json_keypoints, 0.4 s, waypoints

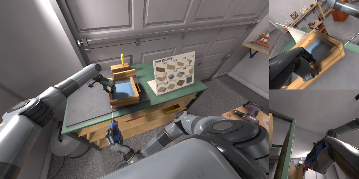R 327 35 52, 100 -7 1, 5 82 56, 36, tips 16 23 123, 26 73 125, 6 77 124, -15 69 121. L 634 4 72, -1 5 -100, 17 98 5, 8, tips 18 -33 124, 24 -58 125, 6 -57 124, -13 -55 121. Base. Camera 124 -26 634, 62 -22 -75, -33 -94 0
{"right": {"points": [207.8, 43.2, 51.0, 326.0, 11.7, 36.6, 328.9, 57.9, 68.1], "thumb": [16.0, 22.7, 123.3], "index": [25.9, 73.2, 124.7], "middle": [5.6, 77.1, 124.1], "ring": [-14.6, 69.3, 121.5]}, "left": {"points": [634.5, -1.9, 192.2, 636.2, 18.0, 73.0, 631.5, -9.6, 71.6], "thumb": [17.7, -32.8, 123.5], "index": [24.5, -57.8, 124.9], "middle": [5.6, -56.7, 124.3], "ring": [-13.3, -55.4, 121.1]}, "base": [0.0, 0.0, 0.000]}

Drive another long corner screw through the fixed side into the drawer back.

{"right": {"points": [207.8, 42.5, 51.1, 326.4, 16.9, 40.8, 328.6, 51.0, 64.1], "thumb": [22.9, 66.7, 104.3], "index": [23.0, 43.7, 114.6], "middle": [5.6, 61.5, 119.3], "ring": [-14.7, 69.2, 121.4]}, "left": {"points": [634.3, -2.1, 192.0, 635.4, 13.8, 72.6, 632.0, -5.9, 71.7], "thumb": [24.4, -77.5, 97.9], "index": [22.4, -30.3, 110.7], "middle": [5.6, -38.2, 112.8], "ring": [-12.5, -49.2, 118.4]}, "base": [0.1, 0.0, 0.000]}
